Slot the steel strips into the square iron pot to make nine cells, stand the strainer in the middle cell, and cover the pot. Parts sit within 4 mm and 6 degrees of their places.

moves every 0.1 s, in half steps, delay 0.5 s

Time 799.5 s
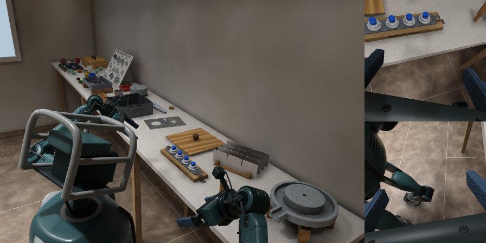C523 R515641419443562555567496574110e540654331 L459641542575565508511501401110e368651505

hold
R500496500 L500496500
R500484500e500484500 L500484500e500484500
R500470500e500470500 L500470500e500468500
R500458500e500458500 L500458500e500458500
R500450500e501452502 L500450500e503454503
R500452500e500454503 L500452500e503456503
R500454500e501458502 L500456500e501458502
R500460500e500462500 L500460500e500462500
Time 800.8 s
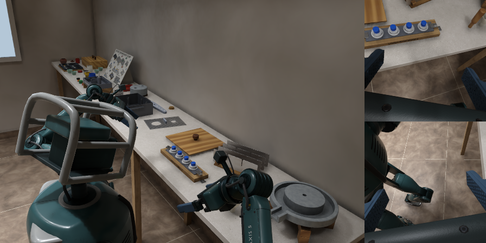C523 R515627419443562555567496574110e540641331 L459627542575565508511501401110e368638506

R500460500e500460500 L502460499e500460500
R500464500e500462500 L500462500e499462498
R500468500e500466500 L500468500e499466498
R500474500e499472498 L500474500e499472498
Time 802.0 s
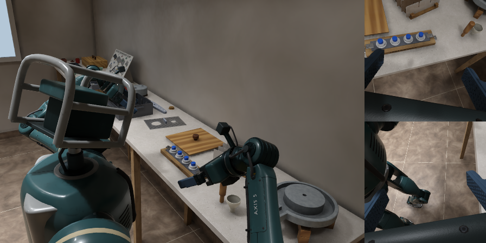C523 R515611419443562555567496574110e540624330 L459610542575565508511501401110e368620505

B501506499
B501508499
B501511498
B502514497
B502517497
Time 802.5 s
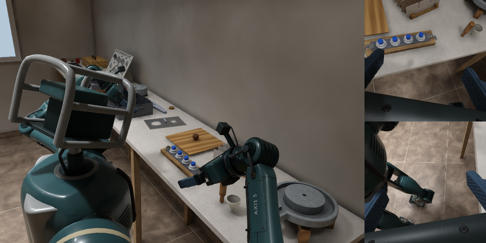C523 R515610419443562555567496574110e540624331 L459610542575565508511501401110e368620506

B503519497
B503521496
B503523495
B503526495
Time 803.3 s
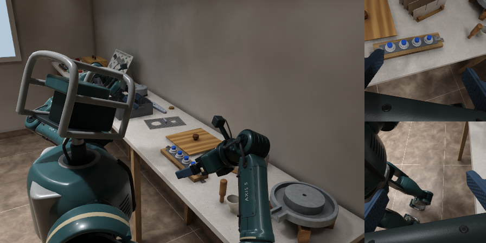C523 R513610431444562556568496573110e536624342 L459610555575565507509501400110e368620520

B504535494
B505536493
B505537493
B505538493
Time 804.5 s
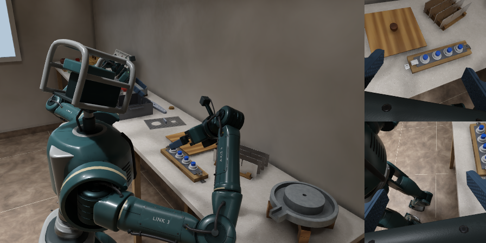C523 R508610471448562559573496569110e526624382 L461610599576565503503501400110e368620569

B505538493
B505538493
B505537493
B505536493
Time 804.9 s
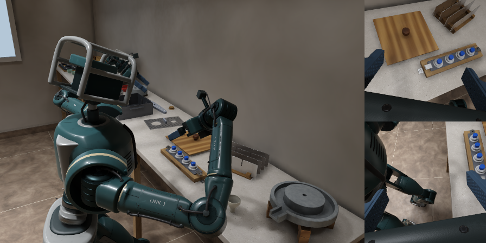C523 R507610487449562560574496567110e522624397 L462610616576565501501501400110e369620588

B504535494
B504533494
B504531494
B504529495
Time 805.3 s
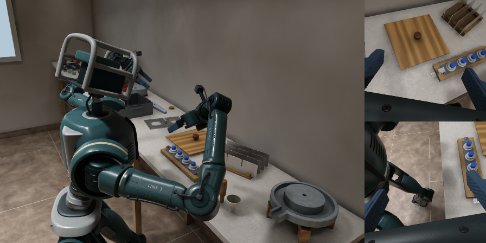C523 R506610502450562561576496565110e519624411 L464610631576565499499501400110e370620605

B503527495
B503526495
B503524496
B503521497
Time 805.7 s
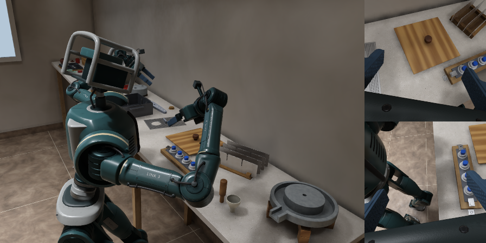C523 R505610515452562562577496564110e517624424 L466610645576565498497500400110e371620621

B502518497
B502515497
B502513497
B501511498
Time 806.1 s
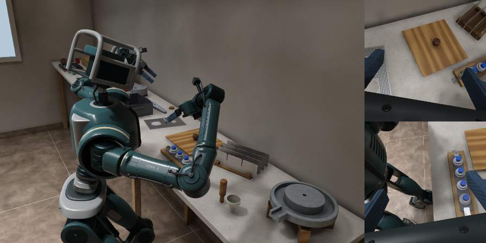C523 R505610525452562563578496563110e516624434 L468610656576565497495500400110e372620633

B501508498
B501505499
B500503499
hold
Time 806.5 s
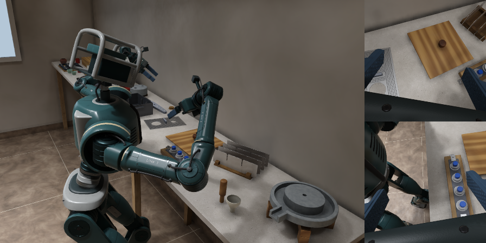C523 R505610531453562563578496562110e515624440 L469610662576565496495501400110e373620640

hold
hold
hold
hold
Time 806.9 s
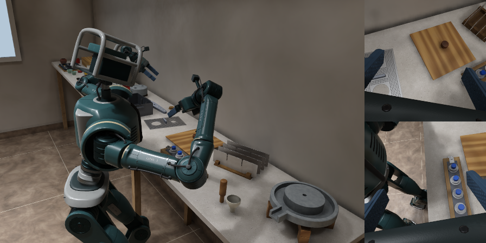C523 R505610533453562563578496562110e514624443 L469610665576565496494501400110e374620643

R510504490500508500460 L500500500500500500460
R521508475499518498460 L500500500500500500460
R533514461497526500460 L500500500500500500460
R538516454497532500460 L500500500500500500460
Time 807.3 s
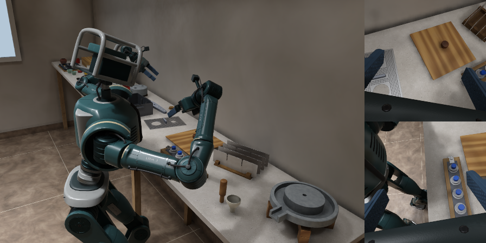C523 R505610533453562563578496562110e514624442 L469610665576565496494501400110e374620643

R542518451496536498460 L500500500500500500460
R546518448496536498460 L500500497500500500460
R547518447497538500460 L507502492500502500460
R546518445496538501465 L516508485500502500466
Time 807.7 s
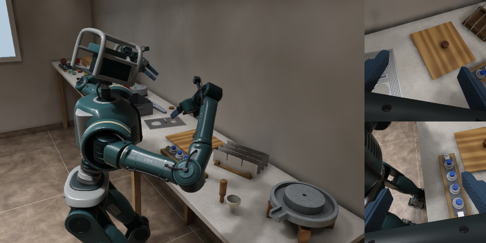C523 R509612529461562568585496552089e511625436 L469610665576565496494501400088e374620643

R546518445494536499500 L533516468500504503500
R546518445494536499500 L548522451501508504500
R546520445497538500500 L561528438501510504500
R545518444497538500500 L569534429501512504500
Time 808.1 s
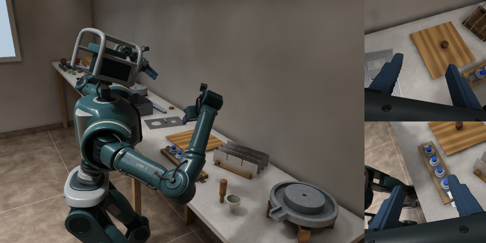C523 R518616518481564574596497528053e502626424 L470610664576565495494501400052e374620643

R545518444496536501500 L572534424500512503500
R546518445496536501500 L572534424500512503500
R545520444497538503500 L572534424501512504500e568490543
R543518442497538503500 L574534426501512504500e583494546
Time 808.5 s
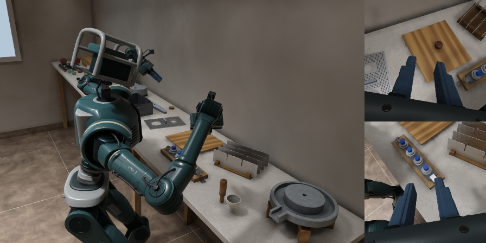C523 R528620506502567574600497500027e492626414 L479615654574567492489501401027e377618646

R545518441496538501500 L575536424501512504500e596500546
R545518441496538501500 L574536423501512504500
R545520441497538503500 L572536424500512503500
R545520441497538503500 L574534426500512503500
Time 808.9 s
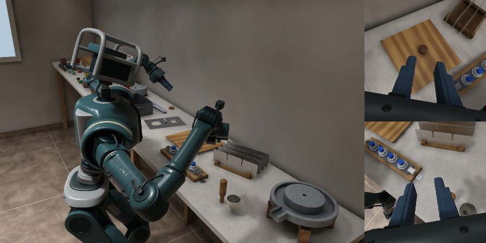C523 R538624494521569569596498473027e484625408 L495622638570570486480501402027e388615654

R542518441497536503500 L574534426501512504500
R542518441497536503500 L574536423501512504500
R542520441498538504500 L572536424501512504500
R541520439498538504500 L572534424501512504500e623534478
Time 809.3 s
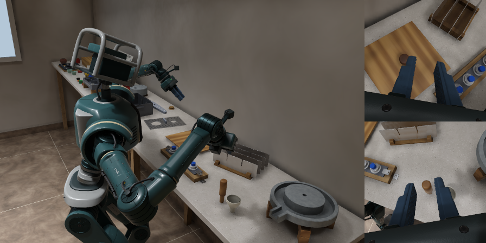C523 R548628482539571559585498447027e477625405 L511630622567572480471501404027e411617663

R541518439498538504500e496496501 L572534424503512503500e614526470
R541518439498538504500 L572534424503512503500
R541518439497536503500 L572536427501512504500
R541520439498538504500 L574536426501512504500
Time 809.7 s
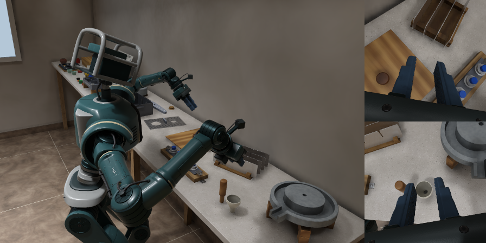C523 R557632469551573545567499426027e475625403 L527637606562574475462500407027e440626665

R539518440500538503500 L572534424503512503500
R538518439500538503500 L572534424503512503500
R538518439498536504500 L572534427503512503500
R538518442498536504500 L572534427501512502500
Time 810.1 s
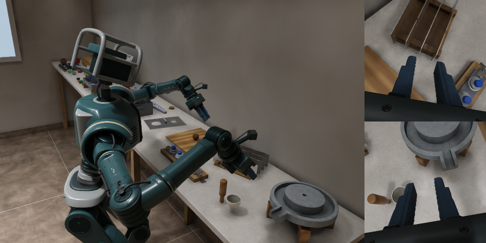C523 R566636456560575528544499410027e475624403 L543645590557577470454500411027e464631656

R538518439500538503500 L571532428501512502500
R536520440501538504500 L566530435503510503500
R535522441501536504500 L554524449501508502500
R533524445500534503500 L540516463500506500500
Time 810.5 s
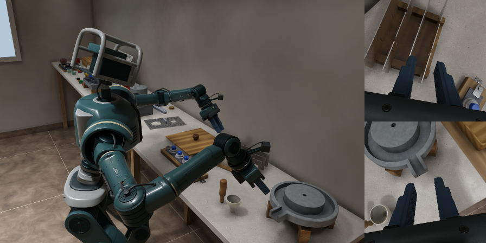C523 R574640443563577511518499402027e478625405 L558652574552579467446500416027e482635643

R528524455501528502500 L522508482
R521520465501522502500 L509502492
R511512481500512500500
hold
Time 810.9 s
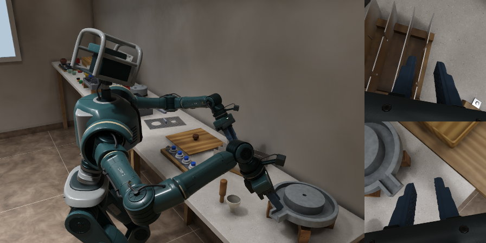C523 R582644430561579494490500401027e483627408 L572659560547581464440500420027e493636628

hold
hold
L495518504500502500500
L491538508
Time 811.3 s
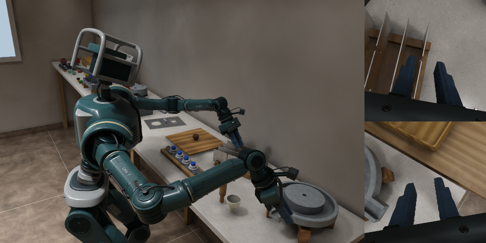C523 R587648422558580485474500403027e487628410 L575660557547581464439500421027e495636625

R500500500 L490556510
L492564509501500502500
L494568505
L498560501
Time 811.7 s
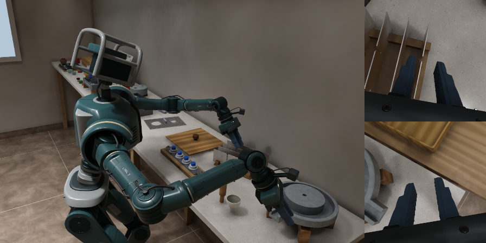C523 R587649422558580484474500403027e487628410 L575661557547580463439500421027e495637625

L498548501
L500532500
L500514500
hold
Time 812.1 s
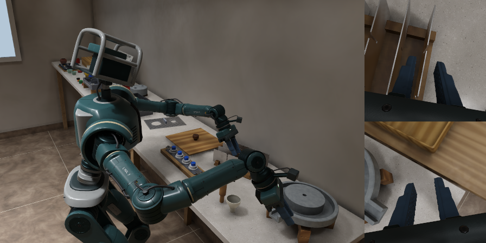C523 R587649422558580484474500403027e486628410 L573674559546581464438500421027e492643627

hold
L500500500500500500473
hold
hold
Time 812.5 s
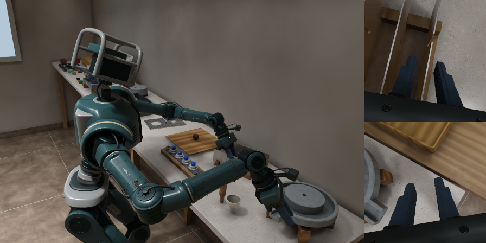C523 R587649422558580484474500403027e486628410 L573681559546581464438500421027e491647627

hold
hold
hold
L500496500
L500474500
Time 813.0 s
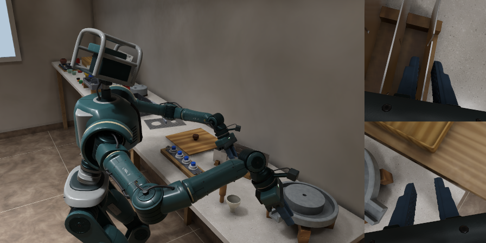C523 R587649422558580484474500403027e487628410 L573681559546581464438500421010e491647627

L500446500
L498418501
L495404507499498498500
L488408520500492500500
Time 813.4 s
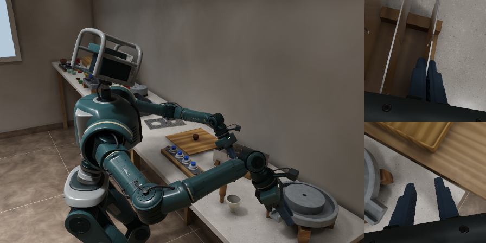C523 R587649422558580484474500403027e486628410 L573681559546581464438500421002e491647627

L475420536500486500500
L459448558500478500500
L448470575500470500500
L441486586500464500500
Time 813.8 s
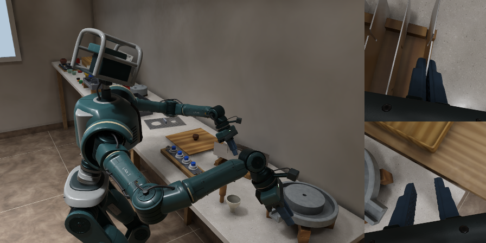C523 R587649422558580484474500403027e487628410 L572667560546581464439500421002e492640628

L436496590500464500500
L434502594500462500500
L433502595498462501500
L433502595500462503500
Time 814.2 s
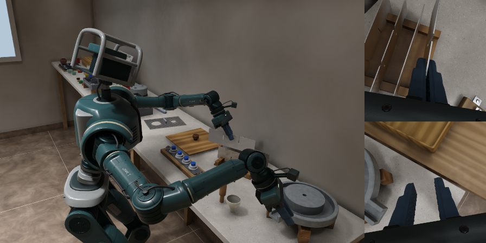C523 R587649422558580485474500403027e487628410 L564654571552581472452500412002e487635637

L433500595501462502500e421484548
L433500595500462500500e414478546
L430500595500462500500
L431502593501462502500
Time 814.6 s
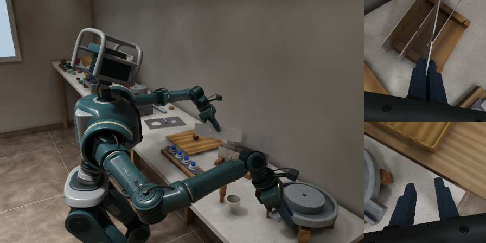C523 R587649422558580485474500403027e486628410 L550654591558581487478500402002e472634651

L431500593501462502500
L431500593500462500500
L430498595500462500500
L430498595500462500500
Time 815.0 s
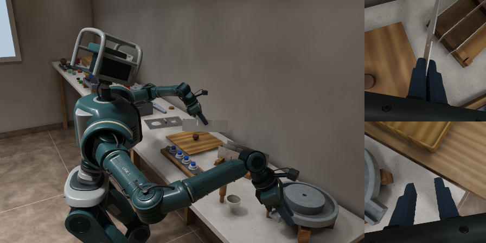C523 R587649422558580484474500403027e486628410 L535654611559581503506500400002e453631661

L430500592500462500500
L430500592501462502500
L429498593501462502500
L427498592500462500500
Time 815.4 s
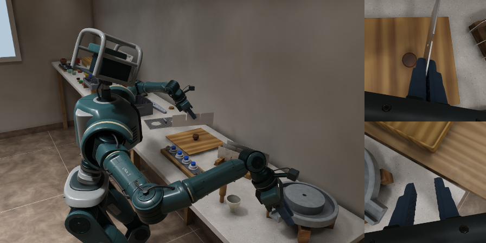C523 R587648422558580485474500403027e487628410 L521654631555581520534500406002e432625665

L427498592500462500500e423472474
L427498592500462500500e432480473
L427498594500462500500
L427498592501462502500
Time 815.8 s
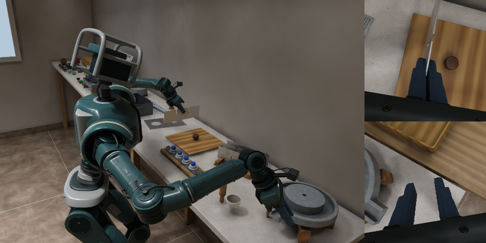C523 R587649422558580485474500403027e487628410 L505654651547581535559500419002e412617664

L428498589501462502500
L428498589500462500500
L424498591502462499500
L426498590502462499500e476494483
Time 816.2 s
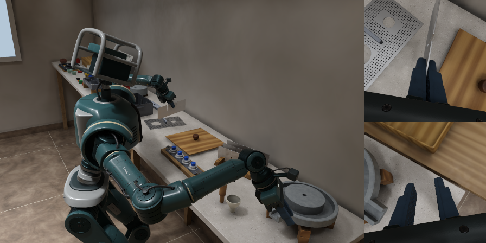C523 R587649422558580484474500403027e486628410 L490654670536581546579500439002e396611658

L426498590501462502500e484498490
L425498588501462502500e488496492
L426498587500462500500e497496497
L426498587500462500500e500500500
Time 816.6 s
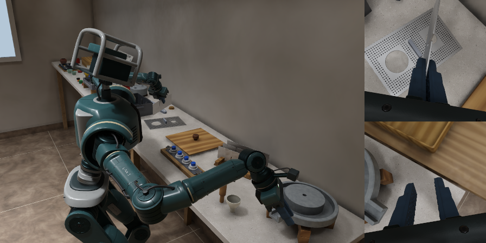C523 R587648422558580484474500403027e487628410 L474654690522581555593500464002e387607652

L426498587500462500500
L426498587500462500500
L428498586501462502500
L428498583501462502500
